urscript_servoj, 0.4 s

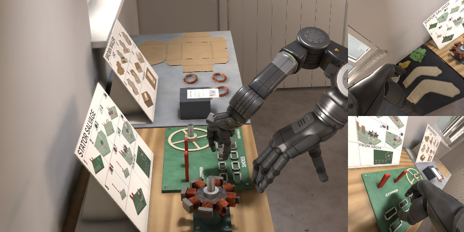R joints 128 35 -118 90 -105 89 -69, 616 -266 95, 1 0 -100, 52 -85 0, 26, tips 15 19 124, 15 75 125, 7 43 74, -10 40 66, -22 40 58. L joints 136 51 -76 91 -93 101 -141, 527 283 360, -1 0 -100, -100 0 1, 96, tips 15 12 123, 21 -106 124, 4 -106 125, -13 -107 122, -28 -104 102. Torso joints 140. Base. Camera 723 1145 939, 1 -89 -45, -100 1 -5
servoj([2.2366, 0.6054, -2.0646, 1.5767, -1.8283, 1.5564, -1.1980]) # right
rq_move(187) # right
set_thumb([0.015, 0.019, 0.124]) # right
set_index([0.015, 0.075, 0.125]) # right
set_middle([0.007, 0.043, 0.074]) # right
set_ring([-0.010, 0.040, 0.066]) # right
set_little([-0.022, 0.040, 0.058]) # right
servoj([2.3685, 0.8976, -1.3183, 1.5844, -1.6194, 1.7628, -2.4658]) # left
rq_move(0) # left
set_thumb([0.015, 0.012, 0.123]) # left
set_index([0.021, -0.106, 0.124]) # left
set_middle([0.004, -0.106, 0.125]) # left
set_ring([-0.013, -0.107, 0.122]) # left
set_little([-0.028, -0.104, 0.102]) # left
set_torso([0.140])
set_base([0.000, 0.000, 0.0000])

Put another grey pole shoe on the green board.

servoj([2.2379, 0.5255, -1.9698, 1.6104, -1.8597, 1.3617, -1.5584]) # right
set_index([0.015, 0.076, 0.125]) # right
set_middle([0.007, 0.044, 0.074]) # right
set_little([-0.021, 0.039, 0.060]) # right
